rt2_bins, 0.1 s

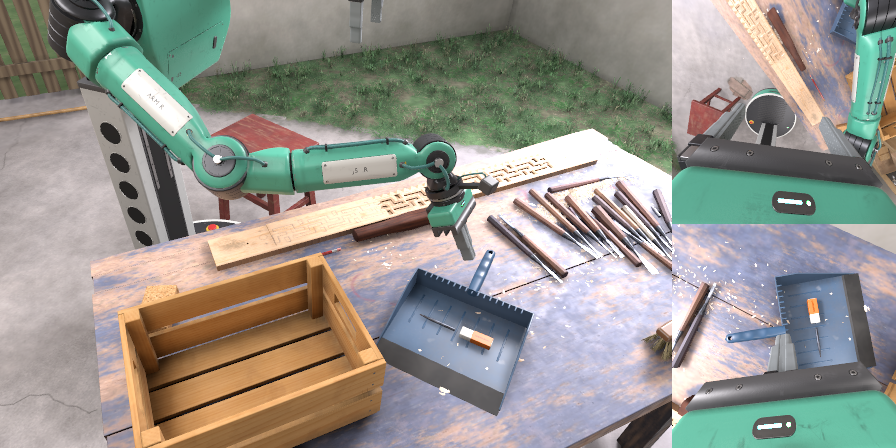R 864 -230 137, 48 -12 -87, -15 -99 5, 0. L 576 -47 472, 0 0 -100, 0 -100 0, 110. Camera 870 -968 798, -27 71 -65, 93 36 1

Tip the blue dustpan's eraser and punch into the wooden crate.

0 128 128 128 128 128 128 254 128 128 128 128 128 128 0
